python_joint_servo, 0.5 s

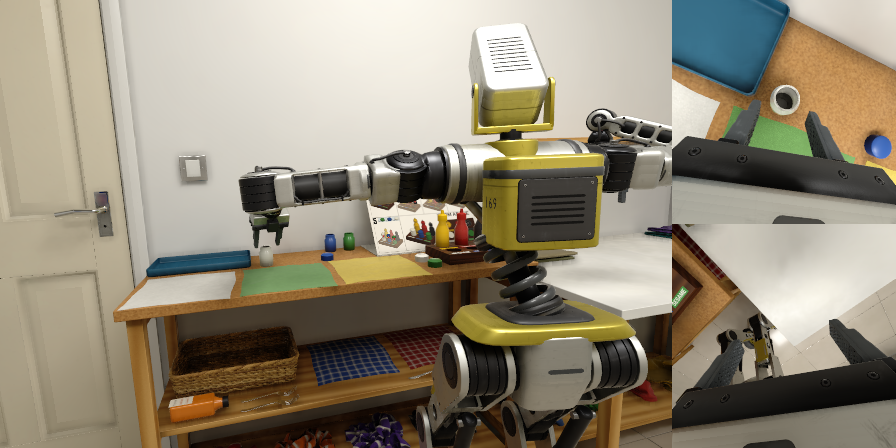R joints 101 94 -72 131 -70 112 -124, 260 -360 192, 0 0 -100, -26 -97 0, 110. L joints 121 98 -122 97 -108 61 -152, 425 578 81, 49 21 -85, 39 -92 0, 58. Torso joints 348. Base. Camera -730 395 301, 99 -3 -15, -4 -100 -4
right.servo_j([1.761, 1.639, -1.252, 2.293, -1.229, 1.950, -2.163])
right.gripper.move(0.110)
left.servo_j([2.117, 1.705, -2.123, 1.700, -1.887, 1.067, -2.658])
left.gripper.move(0.058)
torso.move(0.348)
base.move(0.000, 0.000, 0.000)

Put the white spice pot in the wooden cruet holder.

left.servo_j([2.085, 1.666, -2.159, 1.656, -1.877, 0.996, -2.646])
